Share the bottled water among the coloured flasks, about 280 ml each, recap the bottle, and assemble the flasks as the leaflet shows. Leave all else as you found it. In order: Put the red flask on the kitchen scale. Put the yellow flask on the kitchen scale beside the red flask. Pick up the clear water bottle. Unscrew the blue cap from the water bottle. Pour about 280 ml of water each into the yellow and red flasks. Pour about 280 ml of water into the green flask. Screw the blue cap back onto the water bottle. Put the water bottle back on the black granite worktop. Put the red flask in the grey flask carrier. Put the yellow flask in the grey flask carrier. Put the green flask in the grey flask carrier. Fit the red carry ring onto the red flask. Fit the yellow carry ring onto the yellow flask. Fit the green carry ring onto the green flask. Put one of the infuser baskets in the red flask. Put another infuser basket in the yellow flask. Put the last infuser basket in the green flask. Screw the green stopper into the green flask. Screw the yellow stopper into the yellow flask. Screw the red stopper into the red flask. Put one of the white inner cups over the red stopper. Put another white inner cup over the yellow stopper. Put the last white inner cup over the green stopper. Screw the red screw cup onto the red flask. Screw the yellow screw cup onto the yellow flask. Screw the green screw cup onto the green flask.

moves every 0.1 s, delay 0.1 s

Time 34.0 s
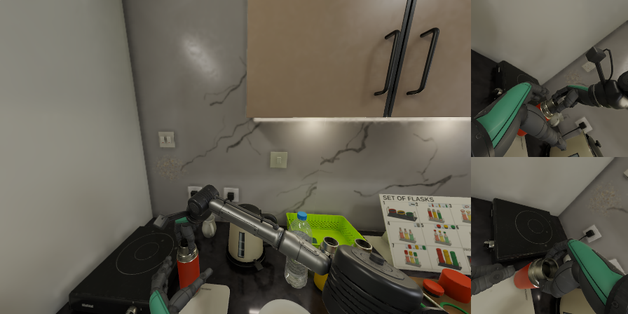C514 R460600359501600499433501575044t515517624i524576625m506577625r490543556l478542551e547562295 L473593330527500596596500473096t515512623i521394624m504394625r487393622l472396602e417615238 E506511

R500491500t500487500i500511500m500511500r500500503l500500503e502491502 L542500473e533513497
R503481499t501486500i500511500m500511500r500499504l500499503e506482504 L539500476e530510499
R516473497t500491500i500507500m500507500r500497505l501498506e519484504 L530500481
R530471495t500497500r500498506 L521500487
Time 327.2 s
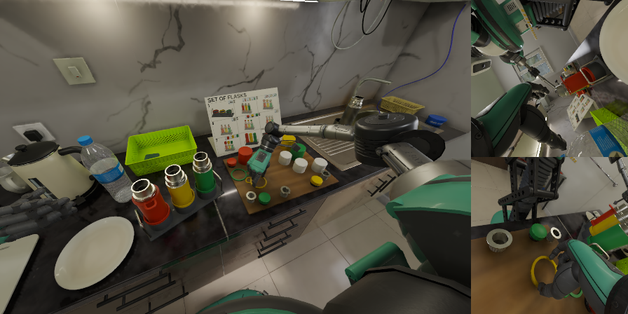C542 R528633360501600501434501425035t514512624i515581623m506544566r490540559l479540553e582549318 L396582301537521590407500538096t515512623i522395624m504394625r487393621l472395602e379548192 E477540

R503501498500519500500m500501498r500501498
R503501498500519501500i501495499l500501499
R503501497500520501500r499501499l500501499
R503501497500520501500
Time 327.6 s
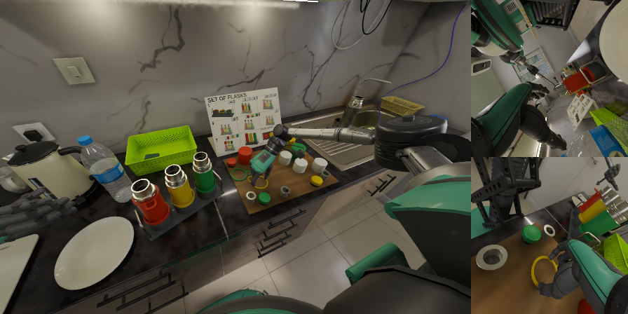C542 R529633359501600501415501447036t514512624i515581623m506545563r490541557l478541552e590548313 L396582301537521590407500538096t515512623i522395624m504394625r487393621l472395602e379548192 E477540

R503501497500519500500r499502499e516494490
R504501498500519500500
R503501498500518501500
R503501498500517501500i500496500
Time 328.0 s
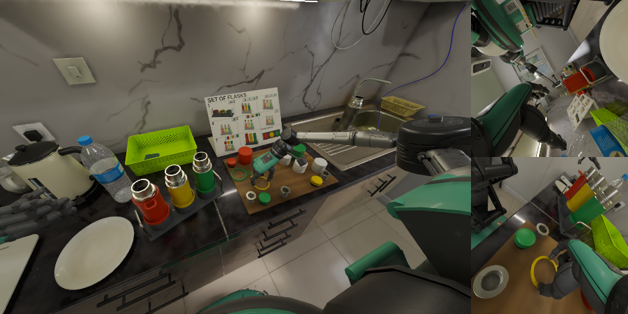C542 R530634358501600501404501473036t515512624i516581623m506545563r490543556l478542551e597546309 L396582301537521590407500538096t515512623i522395624m504394625r487393621l472395602e379548192 E477540

R502501498500514501500
hold
R501501500500502500500
hold
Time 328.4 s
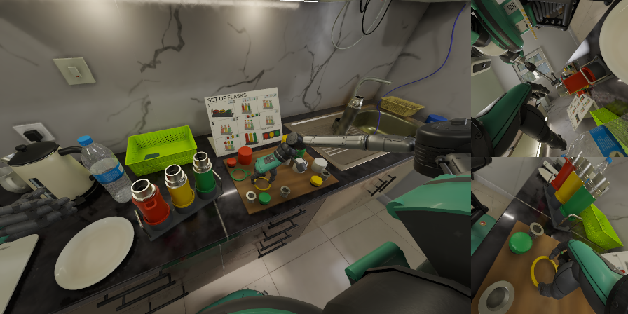C542 R531633358500600501401500489036t514512624i516581623m506545563r490543556l478542551e600545307 L396582301537521591407500538096t515512623i522395624m504394625r487393621l472395602e378548192 E477540

hold
R500501499
hold
Rt500503500i500497500
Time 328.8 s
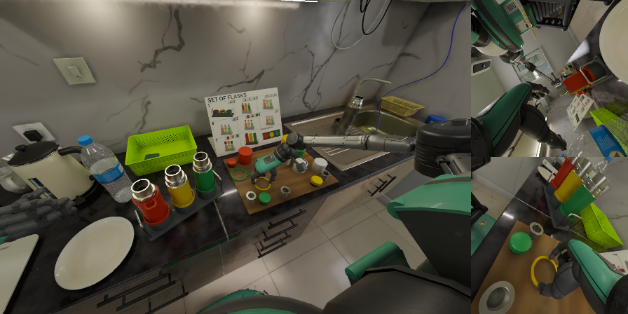C542 R531633358501600501401501489036t515512624i516581623m506545563r490543556l478542551e600545306 L396582301537521590407500538096t515512623i522395624m504394625r487393621l472395602e379548192 E477540

Rt500501500i500499500
R500500500t500499500i500501501
Rt500498500i500502503
R500499500
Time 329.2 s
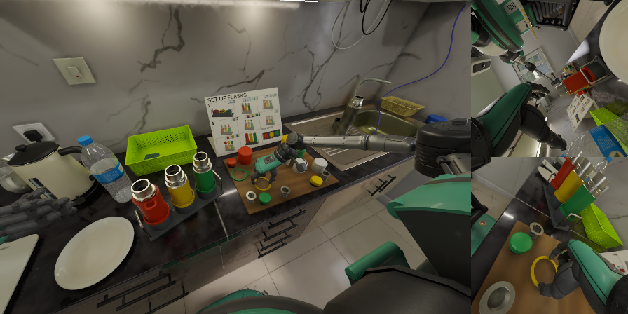C542 R531633358501600501401501489036t514512624i515582624m506545563r490543556l478542551e600545306 L396582301537521591407500538096t515512623i522395624m504394625r487393621l472395602e379548192 E477540

R500494500
R500490500t500498501i500501501
R500488500t500498500i500503500m500499503r500499502l500499501
R500489500t501495501i500506500m500500506r501497503l501497503
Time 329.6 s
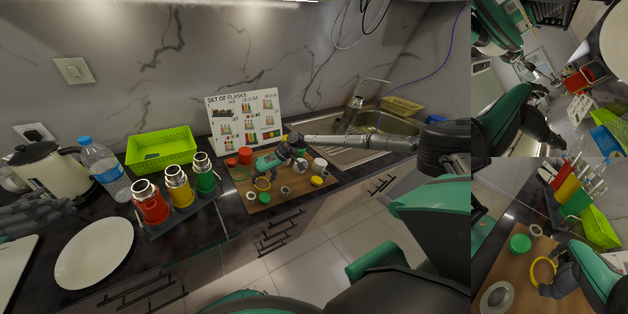C542 R531631358500600501401501489039t514509624i515583626m506545563r490543556l478542551e601544305 L396582301537521590407500538096t515512623i522395624m504394625r487393621l472395602e379548192 E477540

R500493500t501494500i500506499m500498507r500498506l500499504
Ri500505499m500500506r500499504l501499503
Rt500497500m500500505r500500503l500501504
Rt500498500i500502500r500500502l501499504
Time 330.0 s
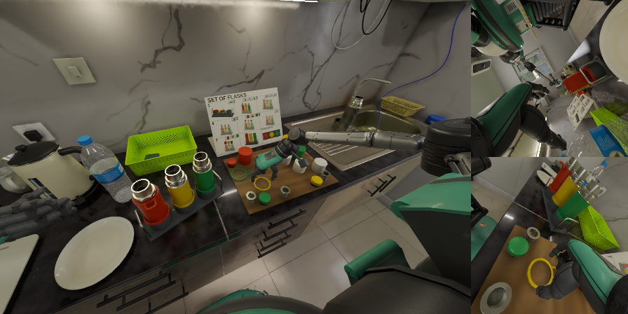C542 R531628358500600501401501489048t515504625i515590625m506543571r490540561l478540555e602544305 L396582301537521590407500538096t515512623i522395624m504394625r487393621l472395602e379548192 E477540

Rm500500502r500500502l501499504
Rt500499500m500500501r500500502
R499500502499497500500t500502498i500493491m500500501r500500503
R497501506498493499500t500507493i500488484
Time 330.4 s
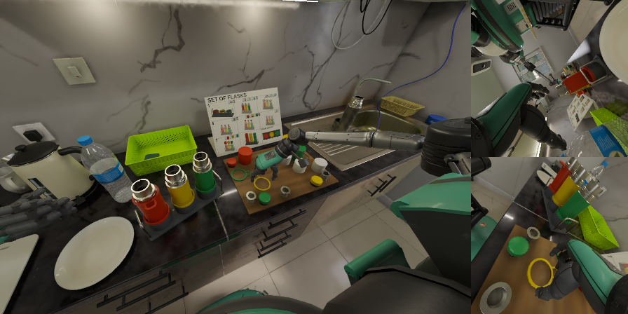C542 R531628358500600501401501488050t515502625i515591625m506544574r490540564l479539559e601544306 L396582301537521590407500538096t515512623i522395624m504394625r487393621l472395602e379548192 E477540

R494502510497488499500t501512484i501488483
R492502512496485499500t501511484i501491490e473504520
R491502513496483499500t501509488i501497496e467504523
R491502513496483498500t500504495i500497499
